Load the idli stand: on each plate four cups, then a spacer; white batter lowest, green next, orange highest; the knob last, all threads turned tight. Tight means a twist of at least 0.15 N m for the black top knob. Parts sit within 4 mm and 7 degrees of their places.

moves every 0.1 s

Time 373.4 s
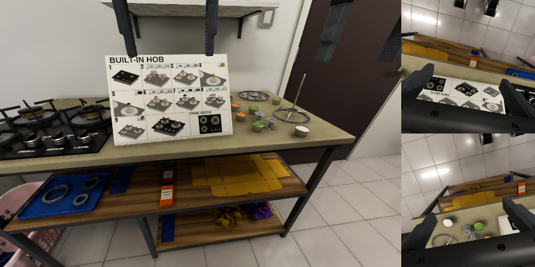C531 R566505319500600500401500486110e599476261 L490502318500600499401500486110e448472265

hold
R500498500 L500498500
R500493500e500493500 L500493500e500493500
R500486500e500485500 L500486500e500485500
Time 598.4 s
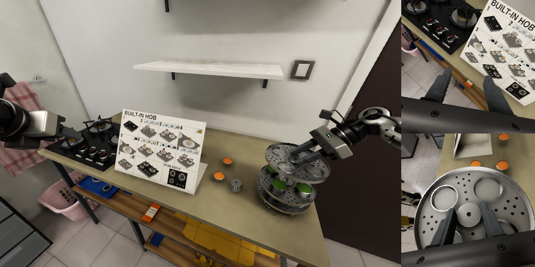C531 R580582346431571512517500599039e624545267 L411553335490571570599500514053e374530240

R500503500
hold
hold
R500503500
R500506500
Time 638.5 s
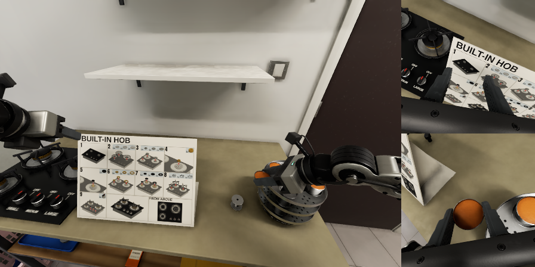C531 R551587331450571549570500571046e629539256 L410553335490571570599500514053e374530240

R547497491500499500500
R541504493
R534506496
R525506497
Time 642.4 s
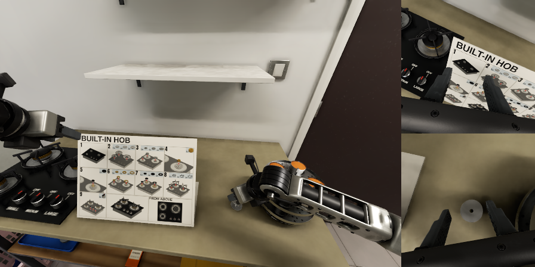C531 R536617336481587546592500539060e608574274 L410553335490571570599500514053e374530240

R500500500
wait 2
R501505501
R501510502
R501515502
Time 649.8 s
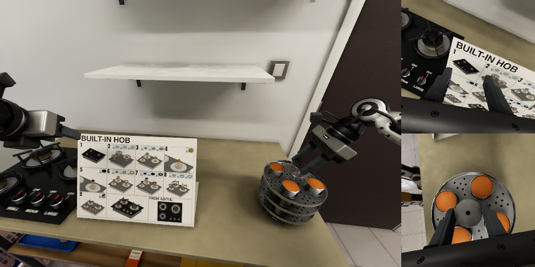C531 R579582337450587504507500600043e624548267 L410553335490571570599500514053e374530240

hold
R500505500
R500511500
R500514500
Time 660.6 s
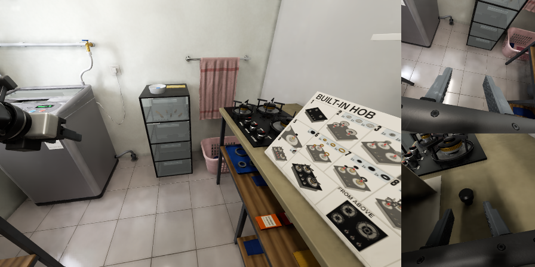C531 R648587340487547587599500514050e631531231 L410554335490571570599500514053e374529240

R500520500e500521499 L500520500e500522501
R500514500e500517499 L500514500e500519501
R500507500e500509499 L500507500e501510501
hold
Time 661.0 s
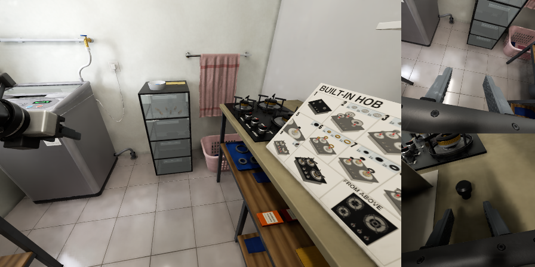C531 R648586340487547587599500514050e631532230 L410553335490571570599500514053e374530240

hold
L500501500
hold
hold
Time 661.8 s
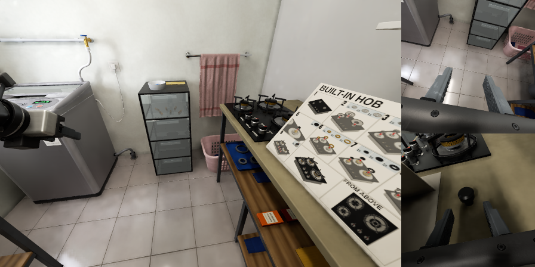C531 R647583345483549585598500520050e631531234 L410553335490571570599500514053e374530240

R494488527496492499500
R494488526496492499500
R495489522496493499500
R496492516497495499500
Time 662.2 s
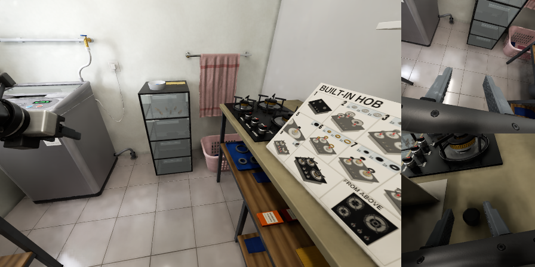C531 R645579355474554580595500531050e631532246 L410553335490571570599500514053e374530240

R498495509499497500500
hold
hold
R499501500
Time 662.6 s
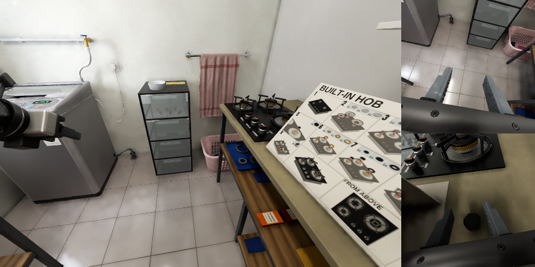C531 R644578357473555579595500532050e630533249 L410553335490571570599500514053e374530240

R500506500
R500512500
R500516500
R500517500
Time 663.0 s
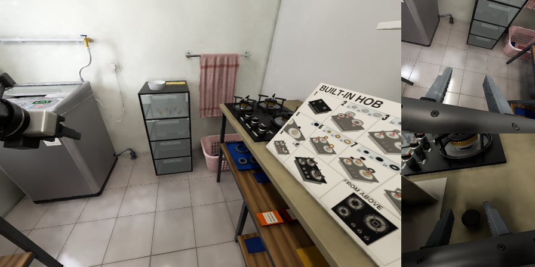C531 R644583357473555579595500532050e630533250 L410553335490571570599500514053e374530240

R500515500
R500512500
R500507500
hold
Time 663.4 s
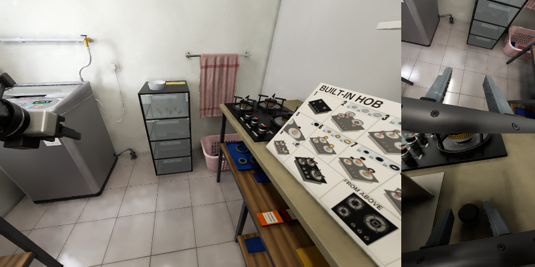C531 R644587357473555579595500532050e630534252 L410553335490571570599500514053e374530240

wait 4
R500499501
hold
hold
hold
R500500500500500500460
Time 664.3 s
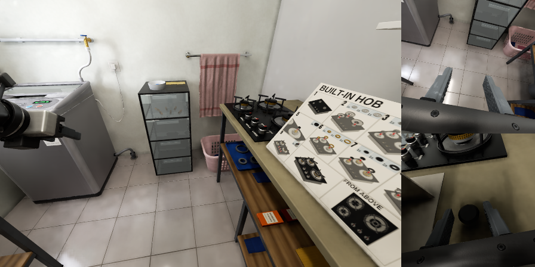C531 R644587357473555579595500532050e630534252 L410553335490571570599500514053e374530240

R500500500500500500460
R500500500500500500467
hold
R500496500
R500489499
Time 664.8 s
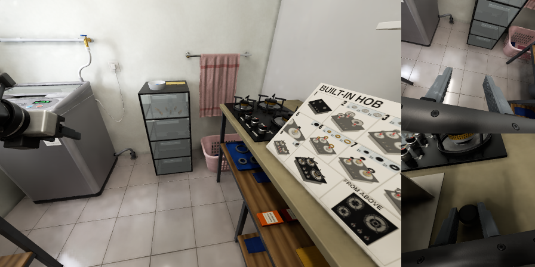C531 R644586357473555579595500532032e630534251 L410553335490571570599500514053e374530240

R500486495500501500500
R501488489
R502493480500503500500
R504497469500504500500
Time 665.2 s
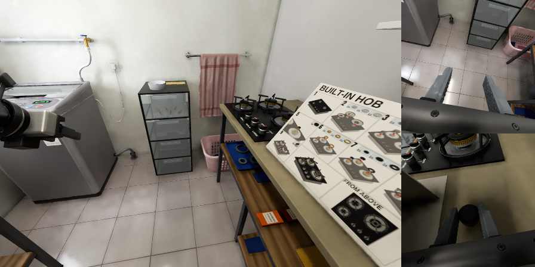C531 R645581353475555580595500530032e631531245 L410553335490571570599500514053e374530240

R505500459500505500500
R506501454500506500500e498490455
R507501451500507500500
R508501450500507501500
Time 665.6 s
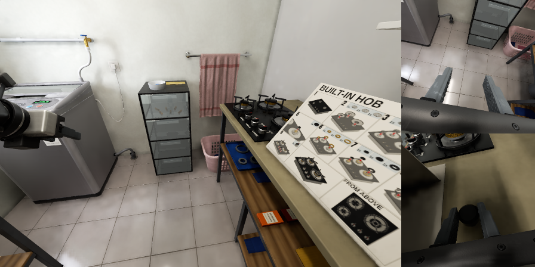C531 R647581334483554582598500521032e630527226 L410553335490571570599500514053e374530240

R508501453500506500500
R507501460500505500500
R506501468499504500500
R505500477499503500500
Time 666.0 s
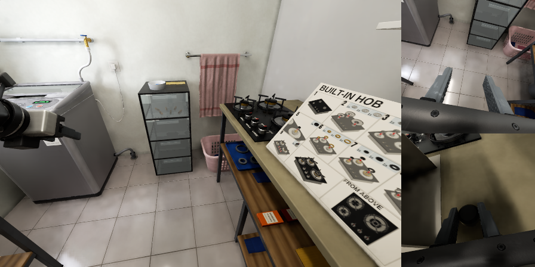C531 R650582316489555583599500513032e626524211 L410553335490571570599500514053e374530240

R503500487500502500500
R501500495
hold
hold
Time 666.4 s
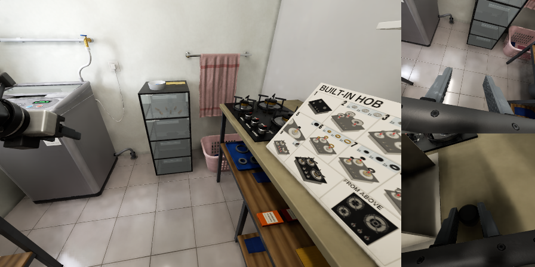C531 R651582313491555583599500511032e624524208 L410553335490571570599500514053e374530240

R500499500 L500498500
R500494500e500495500 L500494500e500494500
R500487500e500488500 L500487500e500487500
R500481500e500482500 L500481500e500482500
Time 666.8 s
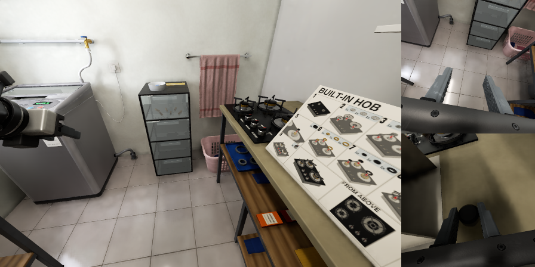C531 R651581313491555583599500511032e624524208 L410552335490571570599500514053e374531240

R500477500e500478500 L500476500e500480501
R500475500e500476500 L500475500e500478501
R500476500e500476500 L500476500e500477500
R500476500e500477500 L500477500e500477500
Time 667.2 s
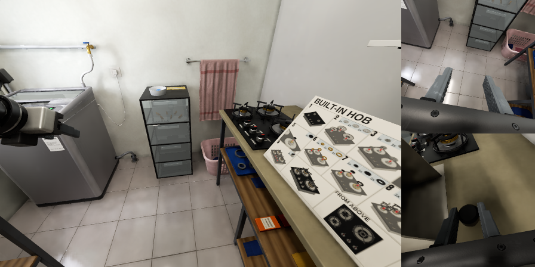C531 R651580313491555583599500511032e624524208 L410551335490571570599500514053e374531240

R500478500e500478500 L500478500e500477500
R500479500e500478500 L500479500e500478499
R500481500e500480500 L499481500e500480499
R500481500e500481500 L499481500e500481499
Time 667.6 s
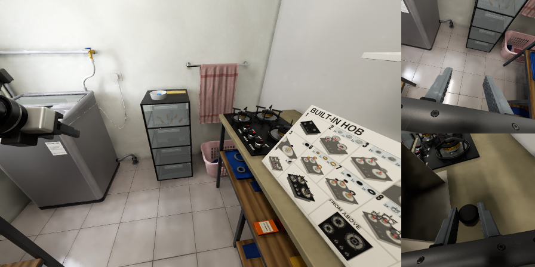C531 R651580313491555583599500511032e624524208 L410551335490571570599500514053e374530240

R500482500e500482500 L500482500e500481500
R500481500e500482500 L500481500e500481500
R500482500e500482500 L500482500e500482500
R500482500e500482500 L500482500e500482500
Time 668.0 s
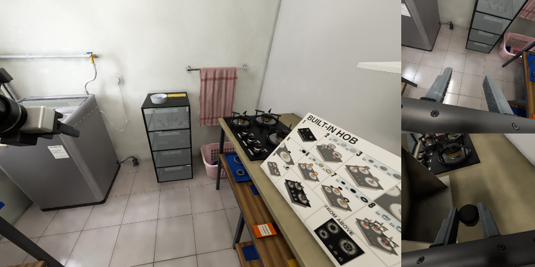C531 R651580313491555583599500511032e624523208 L410551335490571570599500514053e374530240

R500482500e500482500 L500482500e500482500
R500482500e500482500 L500482500e500482500
R500485500e500484500 L500485500e500483500
R500491500e501489500 L500491500e500486499
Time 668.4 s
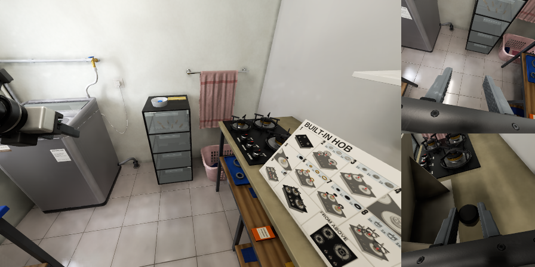C531 R651580313491555583599500511032e624523208 L410551335490571570599500514053e374530240

hold
hold
hold
hold
hold
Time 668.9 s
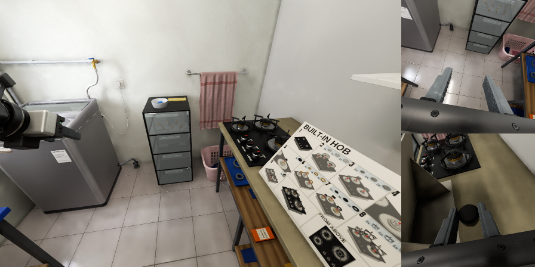C531 R651582313491555583599500511032e624524208 L410553335490571570599500514053e374530240

B500500499
B500500494
B500500488
B500500480
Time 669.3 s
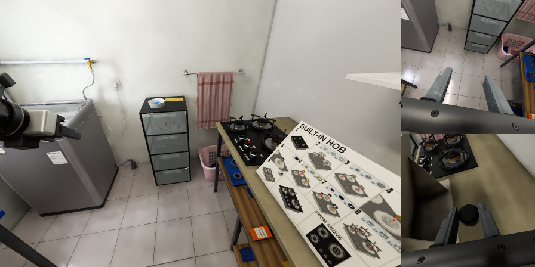C531 R651582313491555583599500511032e624524209 L410553335490571570599500514053e374530239

B500500473
R501500499 L501500500 B500500467
B500500461
L501500500 B500500454
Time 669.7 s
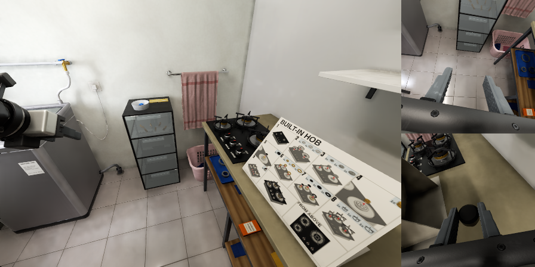C531 R651582312491555583599500511032e625524210 L411553335490571570599500514053e374530238

B500500448
B500500443
R500500499500501500500 L500500501 B500500438
B500500433
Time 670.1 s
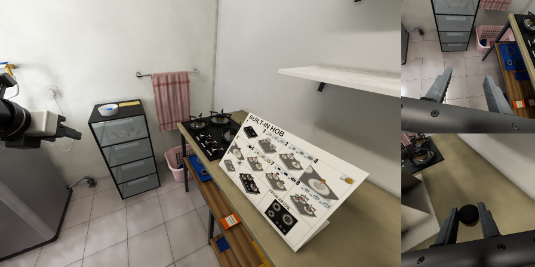C531 R651582312492555583599500510032e624524211 L411553335490571570599500514053e374530237

B500500428
B500500425
R501499500 L501500500 B500500422
B500500419
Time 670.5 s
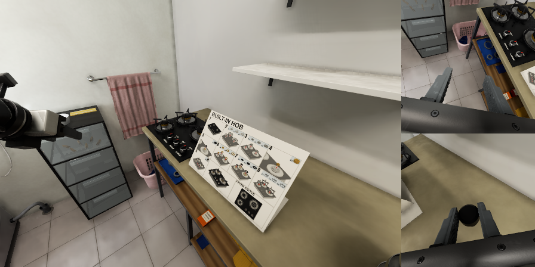C531 R652582312492555583599500510032e624524212 L411553335490571570599500514053e374530237

R500500499 B500500417
B500500415
R500500500 B500500414
B500500414
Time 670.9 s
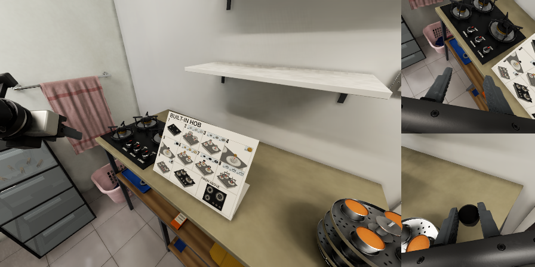C531 R652582312492555583599500510032e624524212 L411553335490571570599500514053e374530237

B500500414
B500500415
B500500416
B500500418
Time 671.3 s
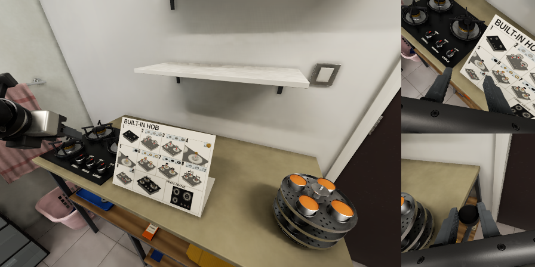C531 R652582312492555583599500510032e624524212 L411553335490571570599500514053e374530237

B500500421
B500500424
B500500428
B500500432
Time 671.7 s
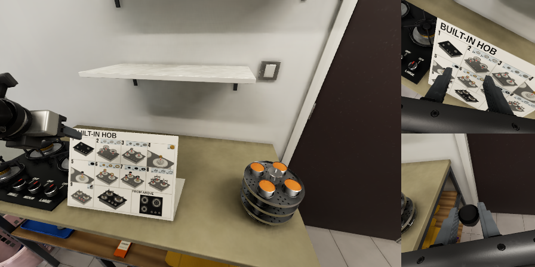C531 R652582312492555583599500510032e624524211 L411553335490571570599500514053e374530238

B500500436
B500500441
L499499499 B500500446
R499500501 B500500452
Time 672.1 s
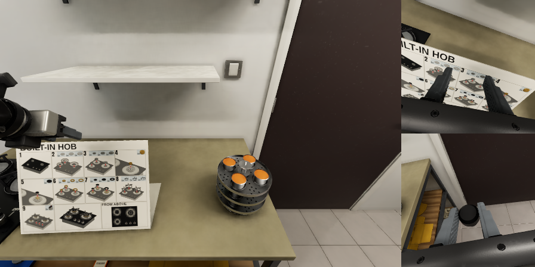C531 R652582312492555583599500510032e624524210 L411553335490571570599500514053e374530238

B500500458
B500500465
B500500471
B500500478
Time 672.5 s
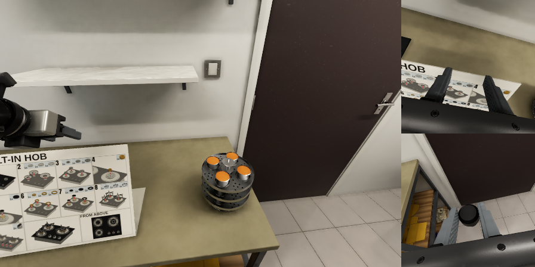C531 R651582312492555583599500510032e624524209 L411553335490571570599500514053e374530239

R500500501 B500500485
L499501499 B500500492
R499500501
hold
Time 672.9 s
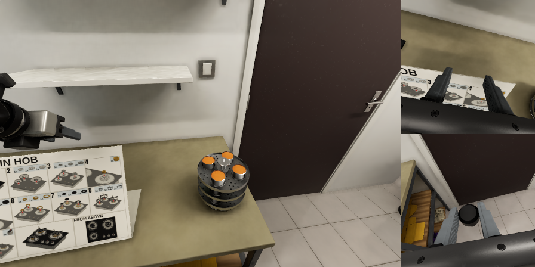C531 R651582313492555583599500510032e624524208 L410553335490571570599500514053e374530240

R500500500500499500500
hold
R500500500
hold
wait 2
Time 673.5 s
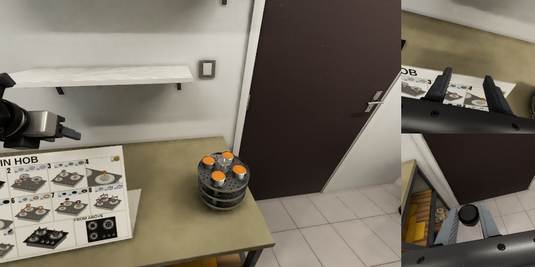C531 R651582313491555583599500511032e624524208 L410553335490571570599500514053e374530240

R492500503500498500500
R481499506500495500500
R469498509500492500500
R460497512500489500500
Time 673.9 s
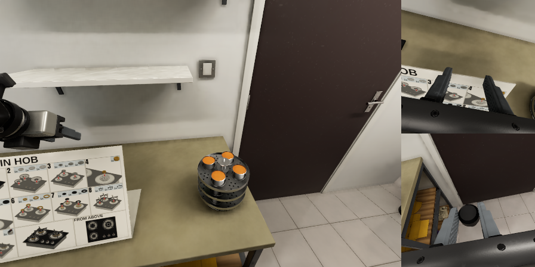C531 R644582315485555582598500518032e625523209 L410553335490571570599500514053e374530240

R453497515500487500500
R448497516500486500500
R446497516500485500500
R445497516500485500500
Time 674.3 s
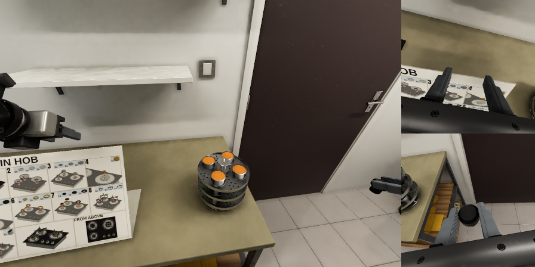C531 R622580321469555578593499537032e626522214 L410553335490571570599500514053e374530240

R445497516500485501500
R446497516500485501500
R446497515500485500500
R446497515500485500500
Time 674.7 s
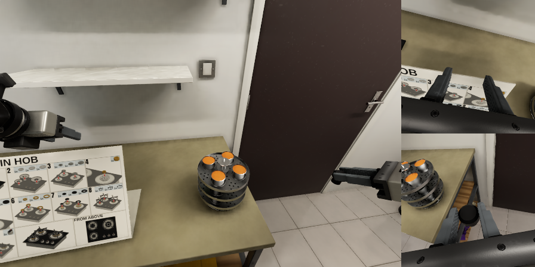C531 R599579328453555569582500557032e629521224 L410553335490571570599500514053e374530240

R446496515500485500500
R447496515500485500500
R447497515500486500500
R447497514501486500500
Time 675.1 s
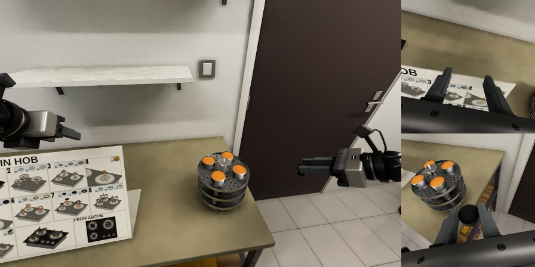C531 R576578335439555557568500573032e631525238 L410553335490571570599500514053e374530240

R446497514501485501500
R447496515500485501500
R447497515500486500500
R448497514500486500500
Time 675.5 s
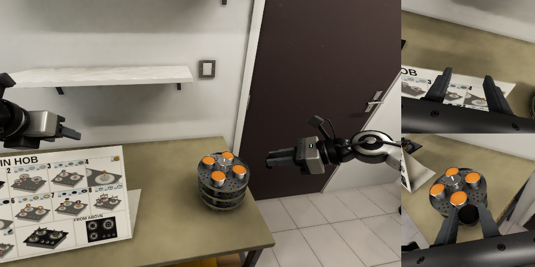C531 R553577341428555542551500586032e629536256 L410553335490571570599500514053e374530240

R453497512500487500500
R461497511500489500500e484515536
R471498508500492500500
R480498505500495500500
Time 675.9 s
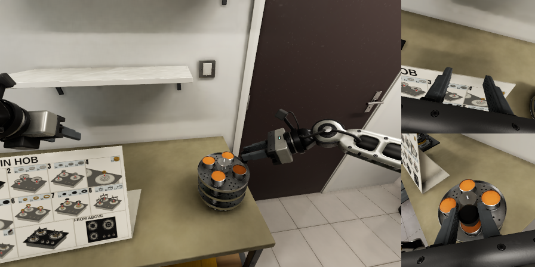C531 R536576345422555530535500593032e622543271 L410553335490571570599500514053e374530240

R490500502500497500500
hold
hold
hold
hold
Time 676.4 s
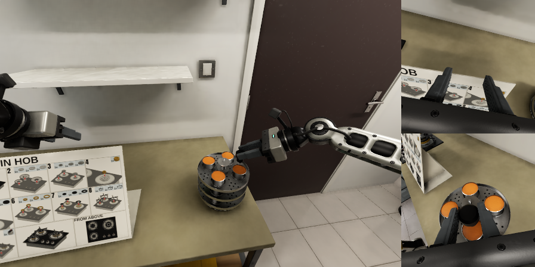C531 R533576346421555528533500594032e621544274 L410553335490571570599500514053e374530240

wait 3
R501500499
hold
R500500500
hold
R499500501
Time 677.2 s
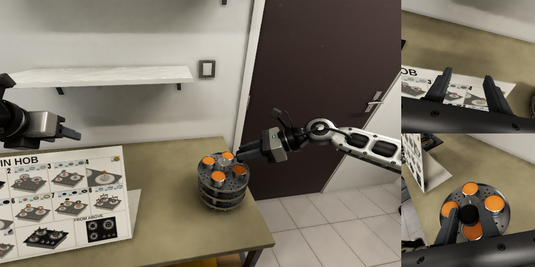C531 R534576346421555528533500594032e621544274 L410553335490571570599500514053e374530240

R493500502
R487500505
R481500507
R479500508
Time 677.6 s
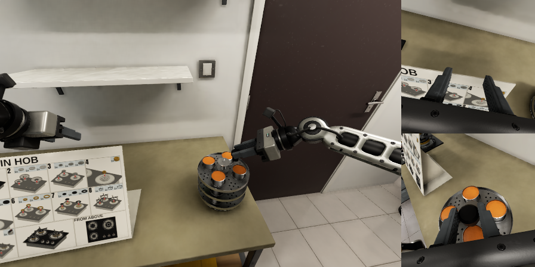C531 R529576348421555527533500594032e619546277 L410553335490571570599500514053e374530240

R480500508
R482500507
R488503504
R495505502
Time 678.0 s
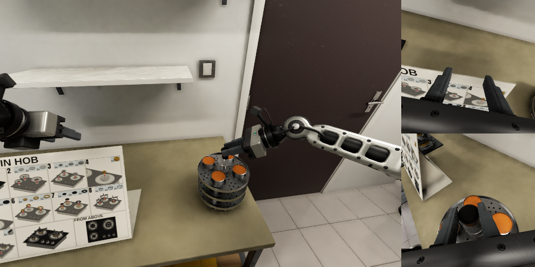C531 R521576350421555528533500594032e614547283 L410553335490571570599500514053e374530240

R500506501
R500507500
hold
hold
